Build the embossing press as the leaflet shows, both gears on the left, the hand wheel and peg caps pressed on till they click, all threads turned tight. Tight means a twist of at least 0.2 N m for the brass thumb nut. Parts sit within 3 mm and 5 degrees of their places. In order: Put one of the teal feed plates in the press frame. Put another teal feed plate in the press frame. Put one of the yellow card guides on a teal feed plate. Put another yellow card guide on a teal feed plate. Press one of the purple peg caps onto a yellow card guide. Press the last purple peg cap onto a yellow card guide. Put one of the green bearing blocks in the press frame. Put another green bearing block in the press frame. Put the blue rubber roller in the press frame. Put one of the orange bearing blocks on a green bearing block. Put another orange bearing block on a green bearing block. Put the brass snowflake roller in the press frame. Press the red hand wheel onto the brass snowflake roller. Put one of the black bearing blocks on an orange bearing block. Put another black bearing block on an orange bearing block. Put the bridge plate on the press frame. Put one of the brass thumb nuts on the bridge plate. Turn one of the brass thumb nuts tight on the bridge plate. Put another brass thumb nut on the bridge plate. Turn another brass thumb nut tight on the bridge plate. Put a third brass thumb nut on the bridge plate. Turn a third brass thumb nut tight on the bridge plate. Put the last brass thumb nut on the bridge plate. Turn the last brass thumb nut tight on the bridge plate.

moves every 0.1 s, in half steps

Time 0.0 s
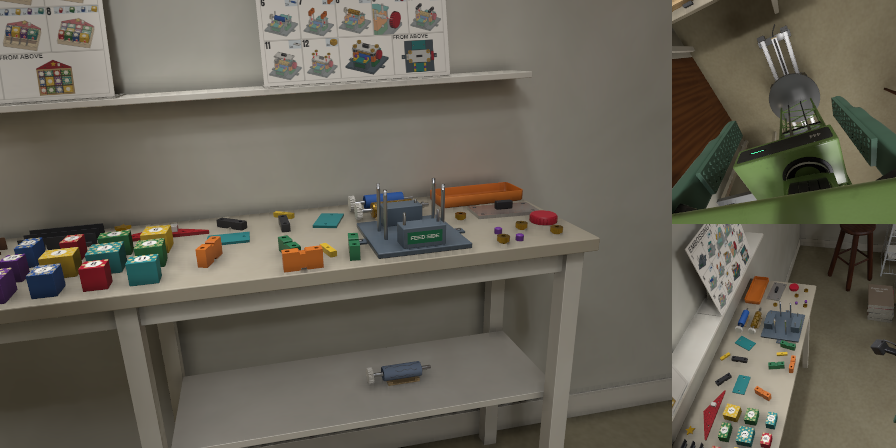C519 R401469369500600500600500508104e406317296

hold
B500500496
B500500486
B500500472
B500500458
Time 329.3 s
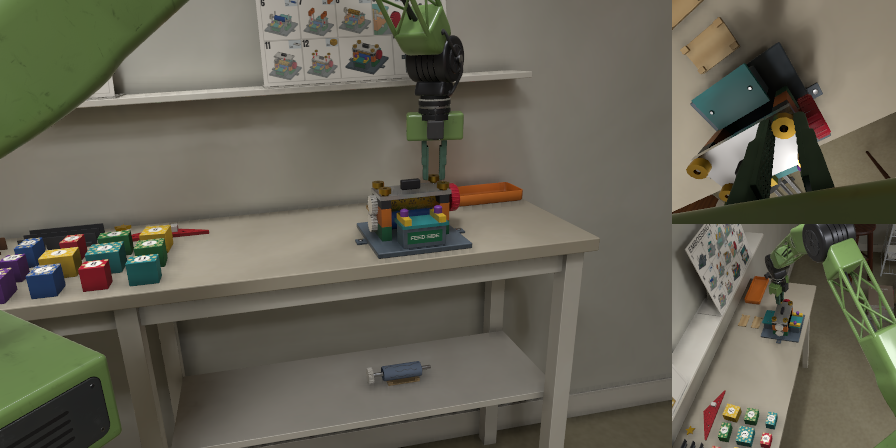C519 R550574514500600500598500481022e497437444

R501500502500580500500
R501500502500582500500
R501500502500582500500
R503500500500582500500
R503500500500582500500
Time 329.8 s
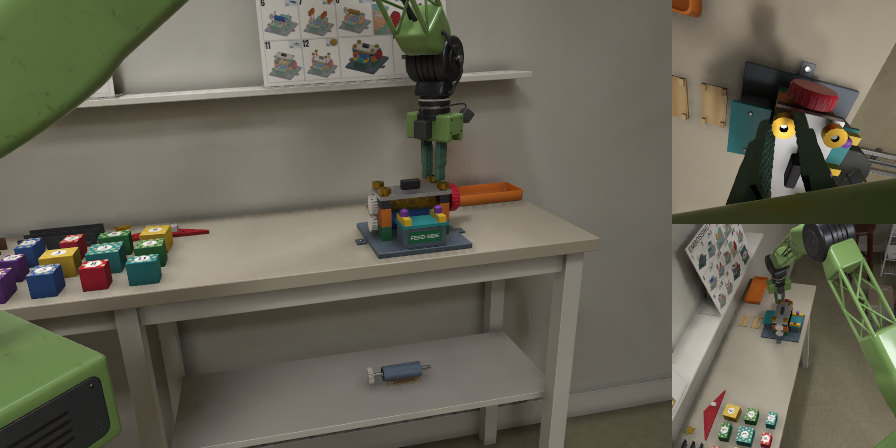C519 R550574514500600500557500418022e497437444

R503500500500580500500
R501500502500580500500
R501500502500582500500
R503500500500582500500
R503500500500582500500
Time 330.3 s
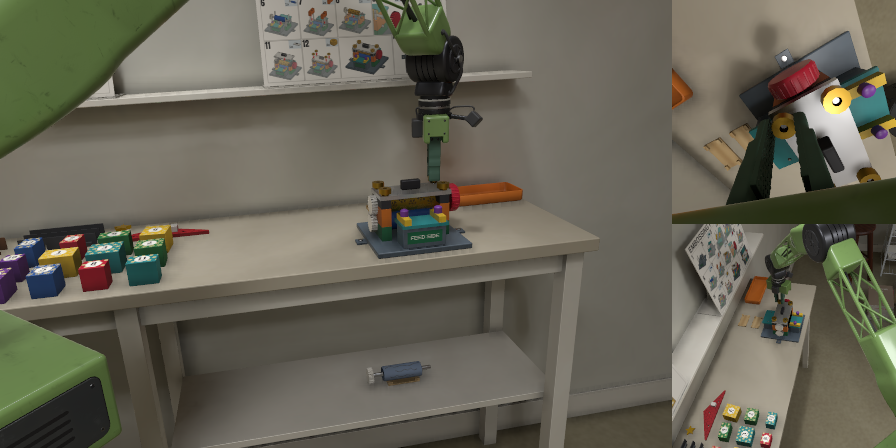C519 R550574514500600500484500401022e497437444

R503500500500582500500
R503500500499580498500
R503500500499580498500
R502500499500582500500
R502500499500582500500
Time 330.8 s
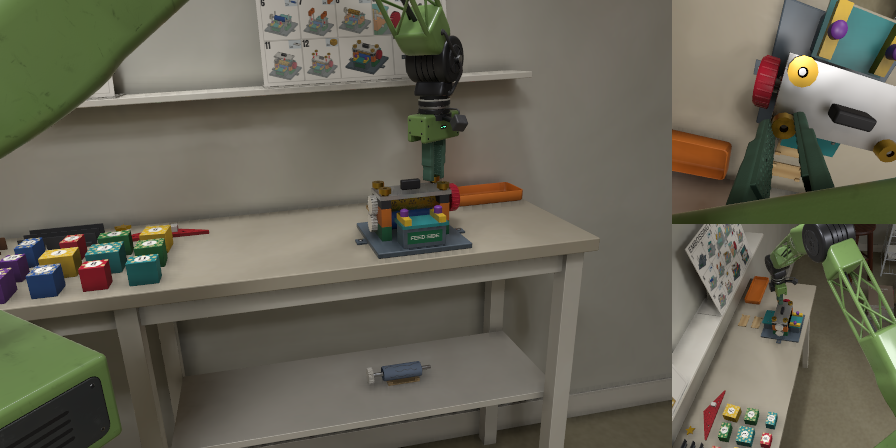C519 R550574514500600500420500440022e497437444

R502500499500582500500
R502500499500582500500
R502500499500580500500
R502500499498580501500
R502500499498582501500
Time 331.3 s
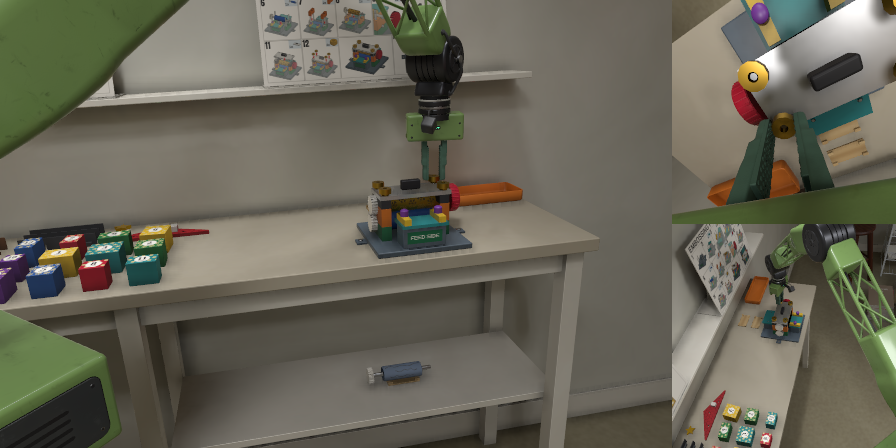C519 R551575514500600500401500512022e497437444

R502500499500570500510
R502500499500538500509
hold
hold
hold
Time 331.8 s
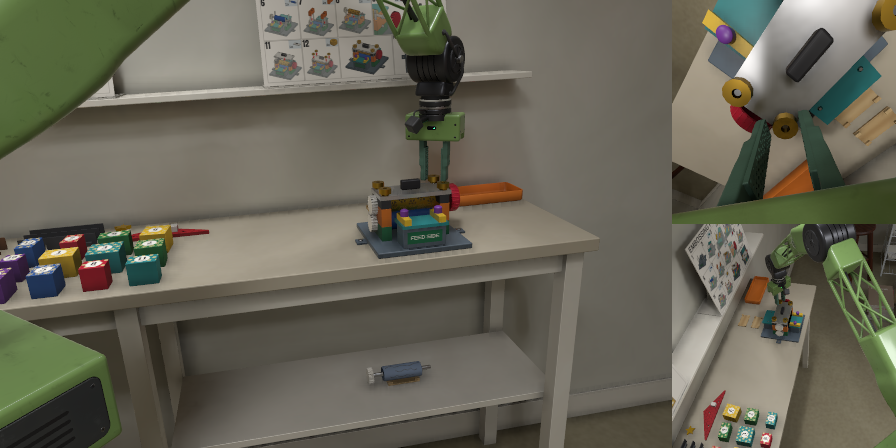C519 R551575514500600500410500544031e497437444

hold
R498500501500466500500
R498500501500432500500
R498500501500420500500
R498500501500420500500
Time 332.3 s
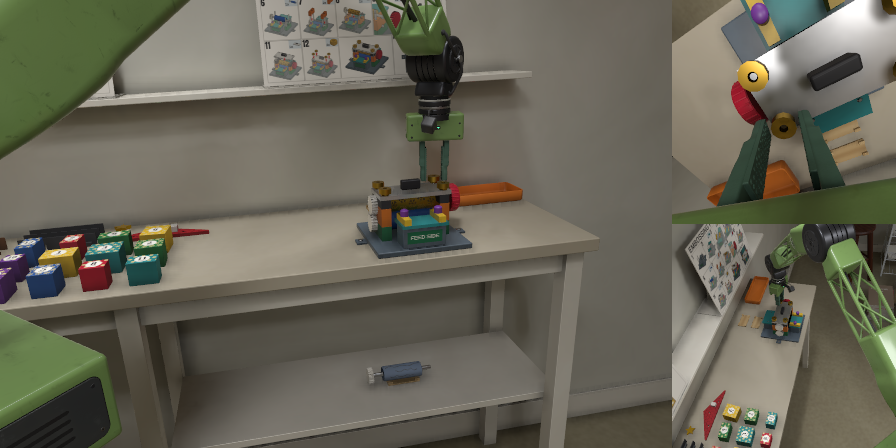C519 R550575514500600500400500497031e497437444

R500500500500420500500
R500500500500420500500
R500500500500420500500
R500500500500420500500
R500500500500420500500
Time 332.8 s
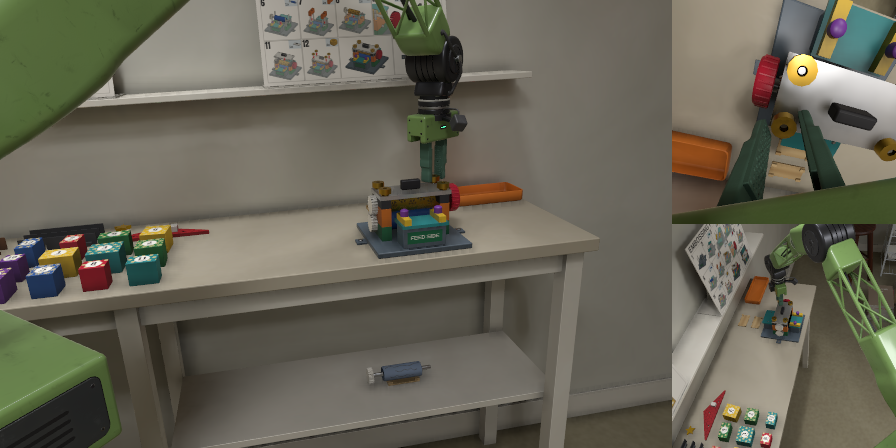C519 R550575514500600500429500429031e497437444

R500500500500420500500
R500500500500420500500
R500500500500420500500
R500500500501420502500
R500500500501422502500
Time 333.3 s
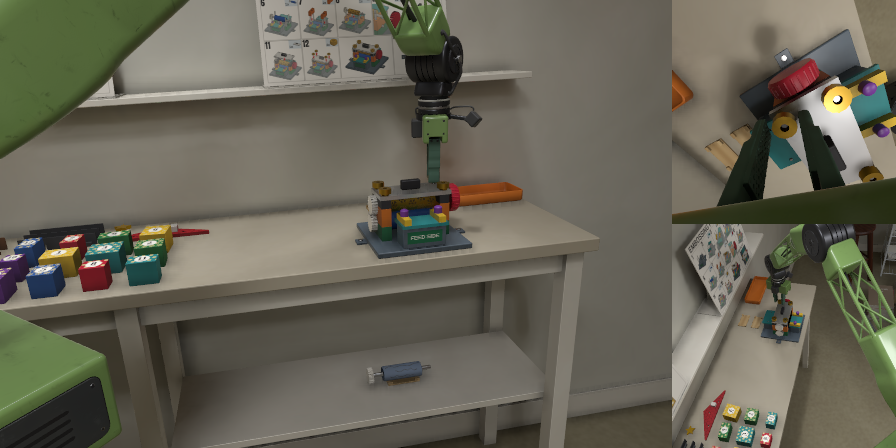C519 R550575514500600500497500400031e497437444

R502500499500422500500
R500500500500420500500
R500500500500420500500
R500500500500420500500
R500500500500420500500
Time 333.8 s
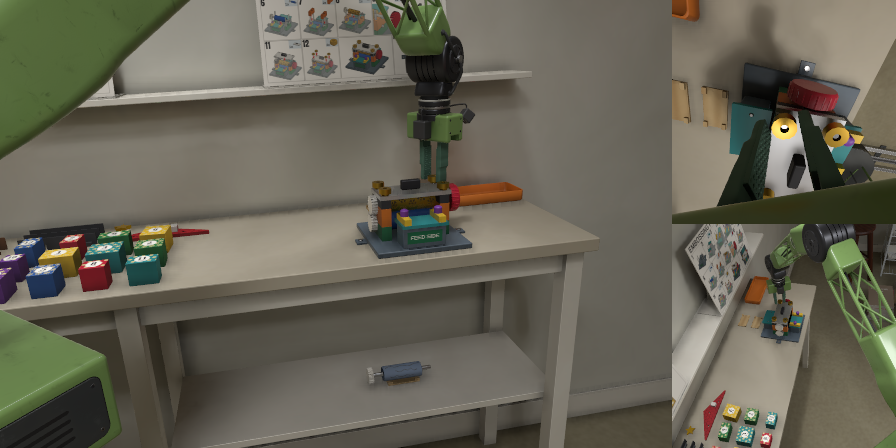C519 R550575514500600500567500425031e497437444

R500500500500420500500
R500500500500420500500
R500500500500420500500
R500500500500422500500
R500500500500422500500
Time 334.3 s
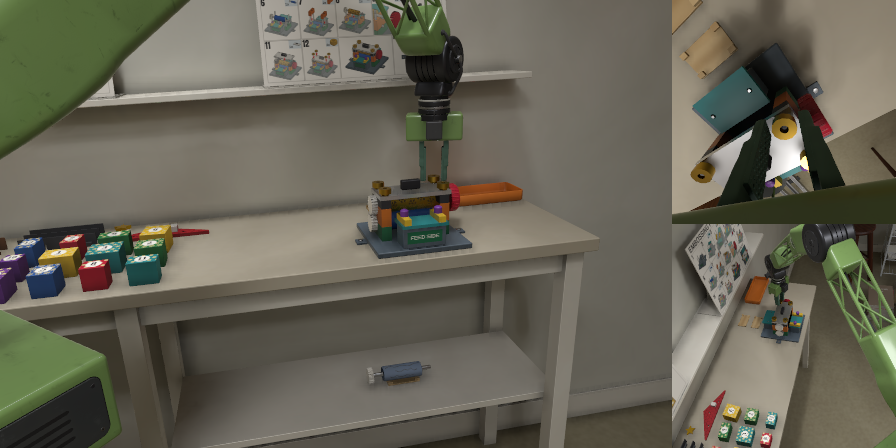C519 R550575514500600500600500491031e497437444

R500500500500420500500
R500500500500420500500
R500500500500420500500
R500500500500420500500
R500500500500420500500
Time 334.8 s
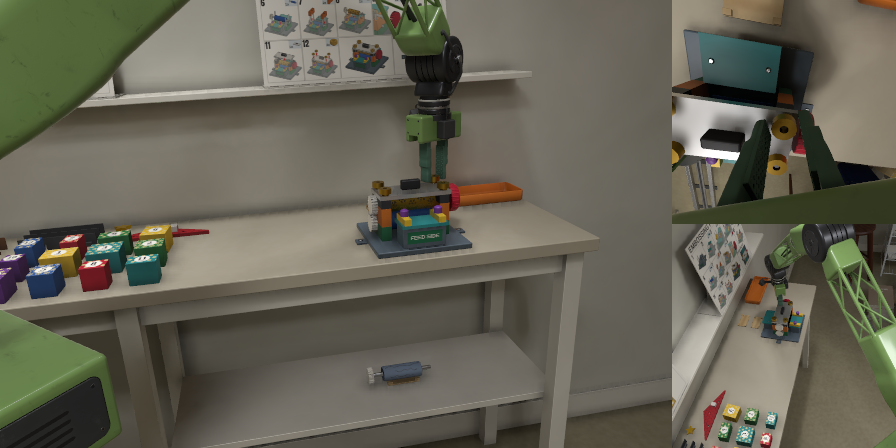C519 R550575514500600500578500562031e497437444

R500500500500420500500
R500500500500420500500
R500500500501422502500
R500500500501422502500
R500500500500420500500
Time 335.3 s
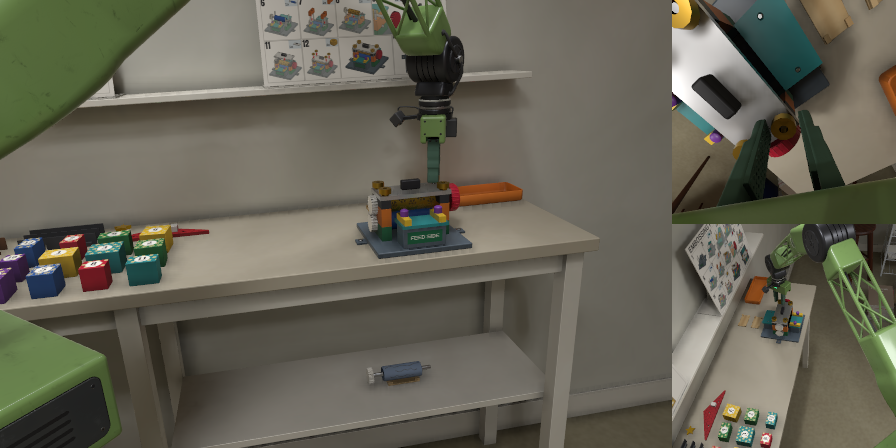C519 R550575514499600500515500599031e497437444

R500500500500420500500
R500500500500420500469
R500500500500442500500
R498498501500474500500
hold
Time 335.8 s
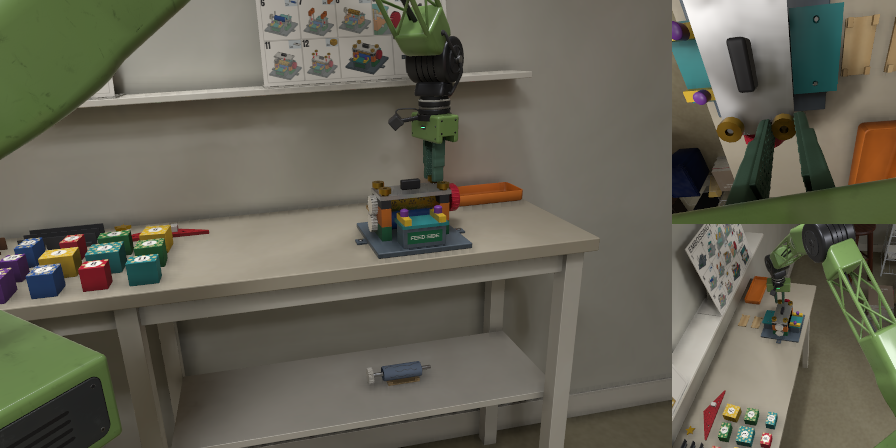C519 R550575514500600499466500594023e497437444

hold
hold
R500498500502536499500
R500498500502570499500
R498498501500582500500
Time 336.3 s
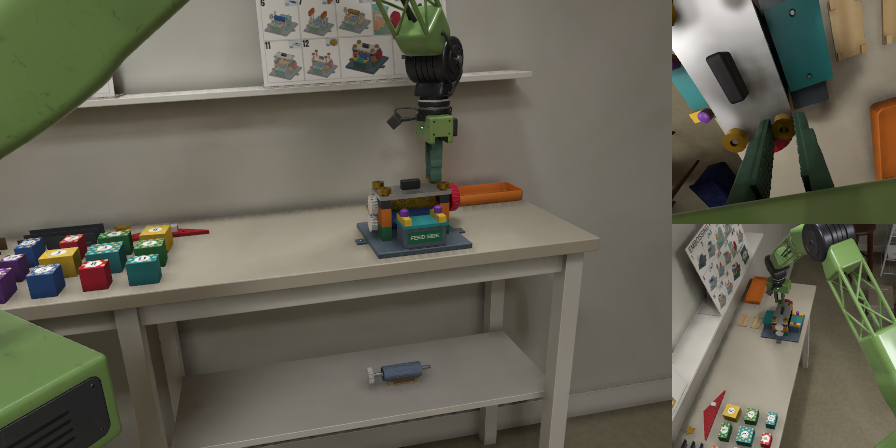C519 R550575514500600500498500600022e497437444

R498498501500582500500
R498498501500582500500
R500498500500582500500
R500498500500582500500
R500498500500582500500
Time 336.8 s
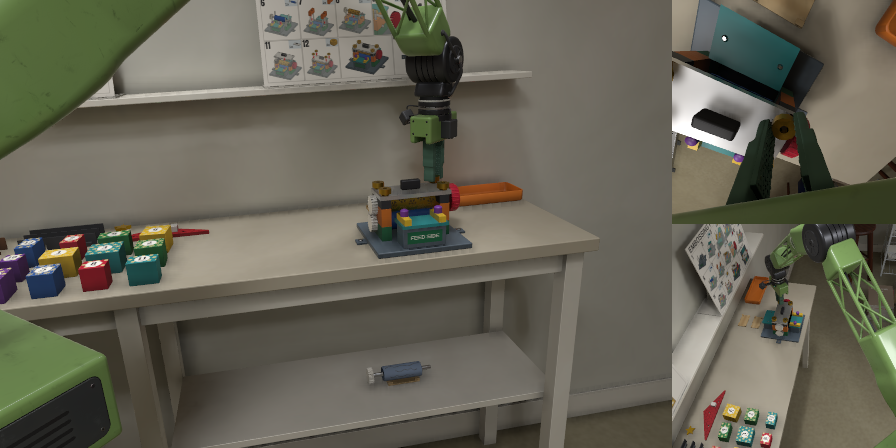C519 R550575514500600500568500573022e497437444

R498498501500582500500
R498498501500582500500
R500498500500582500500
R500498500500582500500
R500498500500582500500
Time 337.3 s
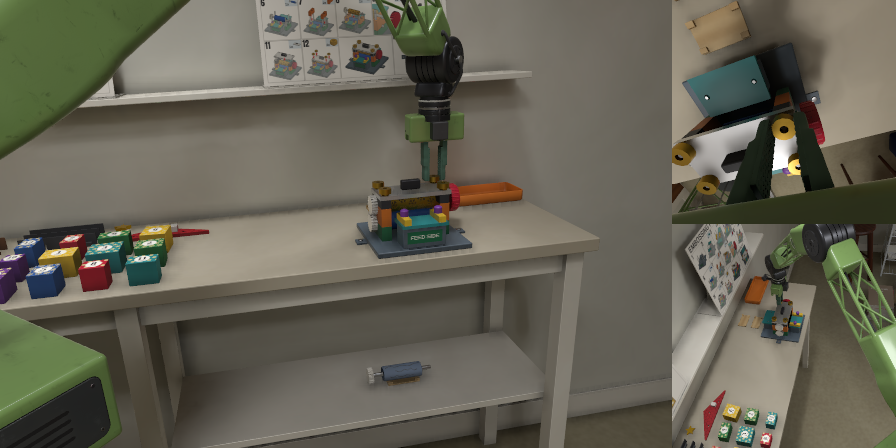C519 R551575514500600500600500504022e497437444

R498498501500580500500
R498498501500580500500
R498498501500582500500
R500498500500582500500
R500498500500582500500
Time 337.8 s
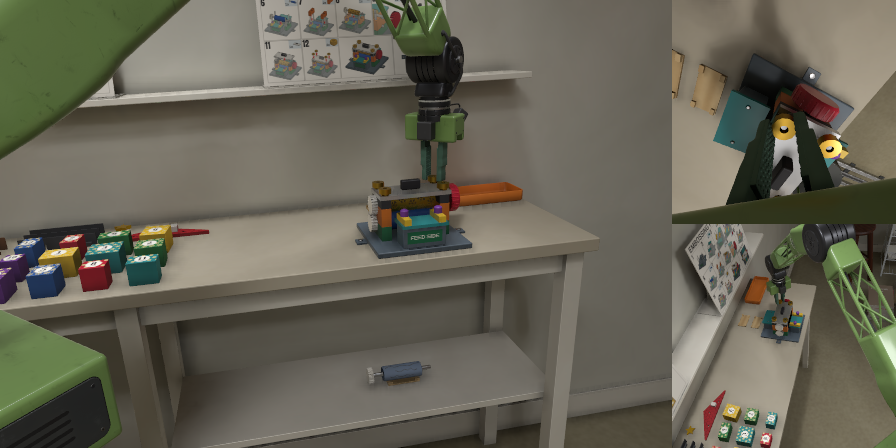C519 R551575514500600500575500434022e497437444

R498498501500582500500
R498498501500582500500
R498498501500582500500
R498498501498580501500
R498498501498580501500
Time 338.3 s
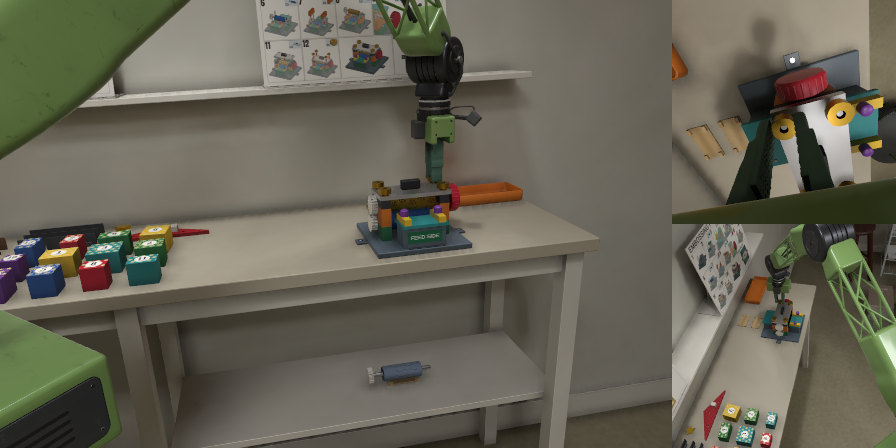C519 R551575514500600500507500400022e497437444

R498498501500582500500
R498498501500582500500
R498498501500582500500
R498498501500582500500
R498498501500582500500
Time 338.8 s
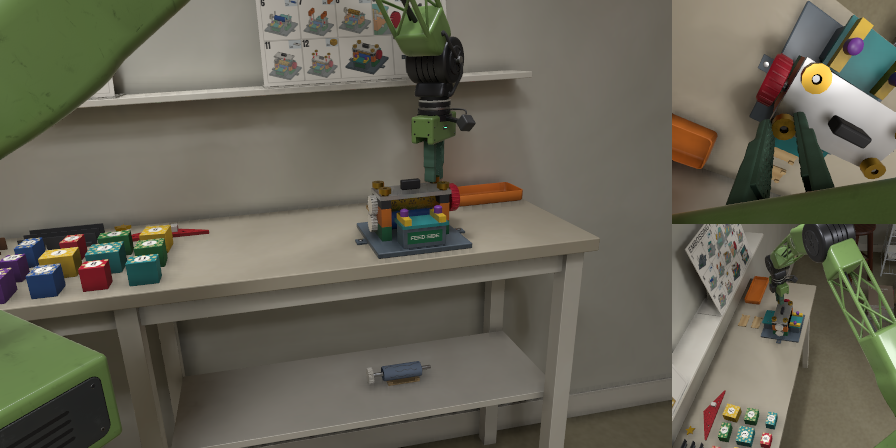C519 R551575514500600500435500424022e497437444

R498498501500582500500
R498498501500580500500
R498498501500580500500
R498498501500582500500
R498498501500582500500
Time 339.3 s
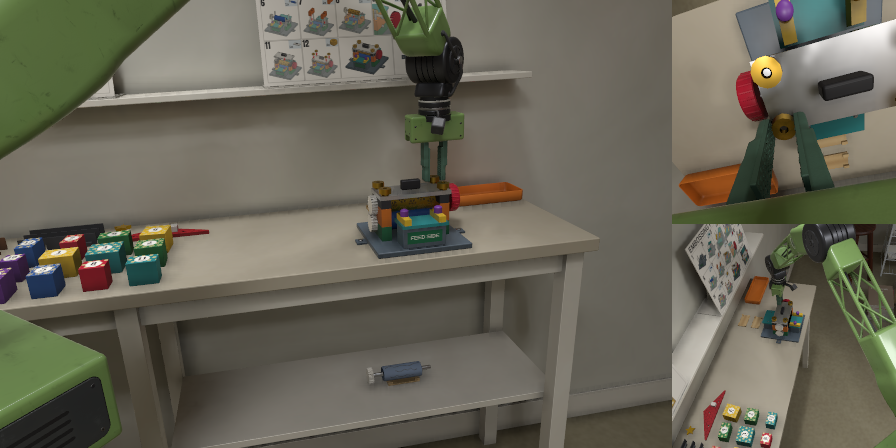C519 R551575514500600500400500490022e497437444

R498498501500582500500
R498498501498582501500
R498498501498568501510
R498498501500536500509
hold
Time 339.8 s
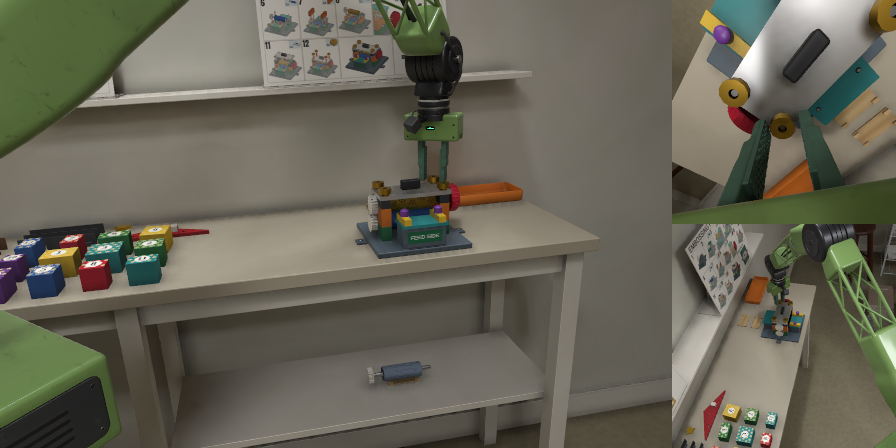C519 R550575514500600500410500544031e497437444

hold
R500502500500500500500
R500500500
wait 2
R502500499500466500500
R502500499500434500500
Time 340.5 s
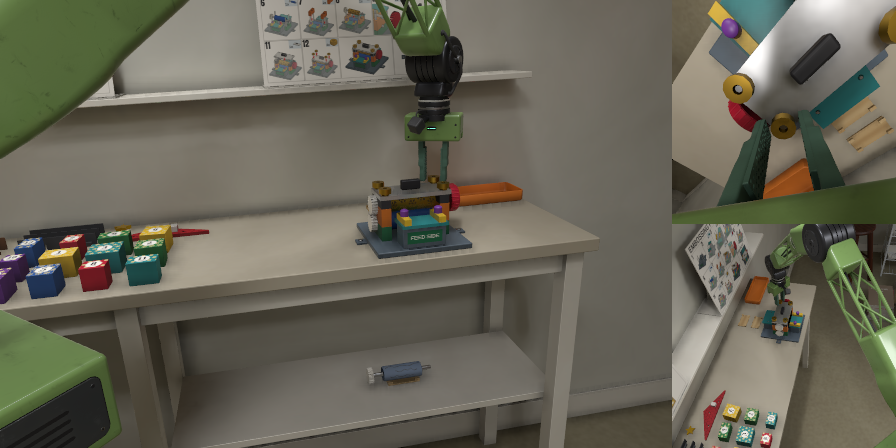C519 R550575514500600500404500528031e497437444

R502500499500422500500
R500500500500420500500
R501500502500420500500
R500500500500420500500
R500500500500420500500
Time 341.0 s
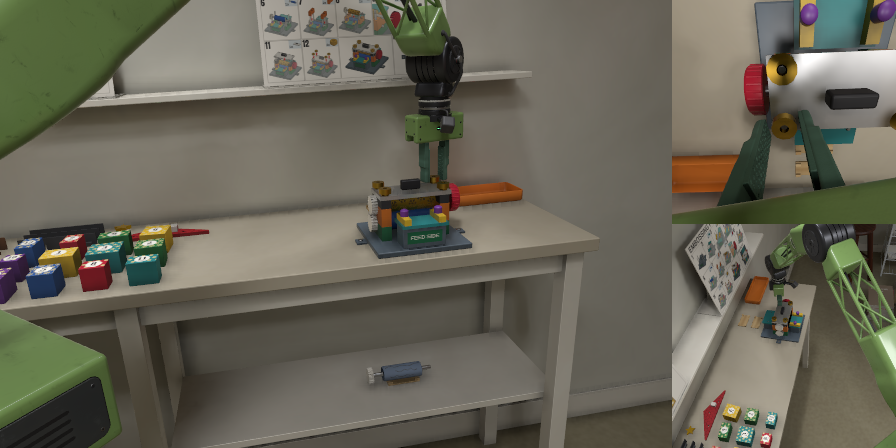C519 R551575514500600500411500454031e497437444

R500500500500420500500
R500500500500420500500
R500500500500420500500
R500500500500420500500
R500500500500422500500
